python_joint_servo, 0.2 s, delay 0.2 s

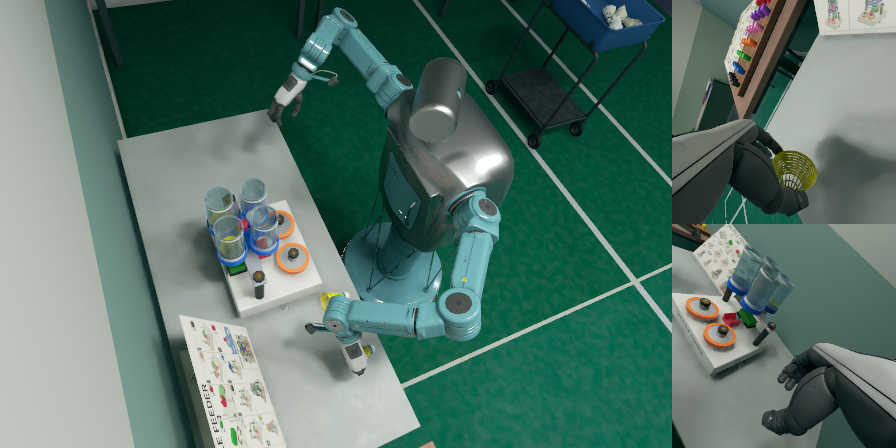R joints 127 82 -85 133 90 -79 37, 435 -296 302, 0 -1 -100, 96 28 -1, 42, tips 15 18 125, 21 76 125, 4 75 125. L joints 118 51 -125 91 87 -97 121, 483 403 93, -33 -16 -93, 2 -99 16, 34, tips 15 -13 125, 15 -79 125, 6 -44 64. Torso joints 191. Base. Camera 821 618 1330, -31 -43 -85, -91 40 13
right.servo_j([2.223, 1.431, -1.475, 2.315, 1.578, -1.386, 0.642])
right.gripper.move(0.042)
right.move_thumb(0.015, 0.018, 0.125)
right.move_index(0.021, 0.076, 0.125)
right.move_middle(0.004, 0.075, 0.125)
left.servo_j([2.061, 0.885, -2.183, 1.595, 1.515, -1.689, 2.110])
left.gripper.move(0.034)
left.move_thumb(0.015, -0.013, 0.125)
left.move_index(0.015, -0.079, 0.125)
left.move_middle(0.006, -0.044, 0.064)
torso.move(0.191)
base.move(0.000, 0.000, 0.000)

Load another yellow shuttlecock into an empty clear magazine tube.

left.servo_j([2.248, 0.922, -2.069, 1.850, 1.460, -1.779, 2.228])
left.gripper.move(0.019)
left.move_thumb(0.016, -0.021, 0.124)
left.move_index(0.016, -0.072, 0.125)
left.move_middle(0.006, -0.045, 0.063)
